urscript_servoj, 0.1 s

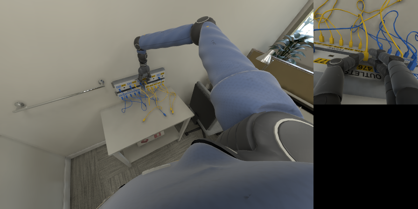R joints 95 34 -114 74 -70 8 35, 917 -313 250, 1 0 -100, -12 99 -1, 9, tips 0 -16 176, 15 16 178, -15 15 178. Torso joints 889. Base. Head -27 51. Camera 125 -41 919, 56 -28 -78, -45 -89 0
servoj([1.6588, 0.5872, -1.9834, 1.2967, -1.2300, 0.1481, 0.6046])
rq_move(240)
set_thumb([0.000, -0.016, 0.176])
set_index([0.015, 0.016, 0.178])
set_middle([-0.015, 0.015, 0.178])
set_torso([0.889])
set_base([0.000, 0.000, 0.0000])
set_head([-0.4697, 0.8895])

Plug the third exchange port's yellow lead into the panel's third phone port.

servoj([1.6584, 0.5850, -1.9833, 1.2912, -1.2270, 0.1457, 0.6055])
rq_move(255)
set_thumb([0.000, -0.012, 0.175])
set_index([0.015, 0.013, 0.177])
set_middle([-0.015, 0.012, 0.177])
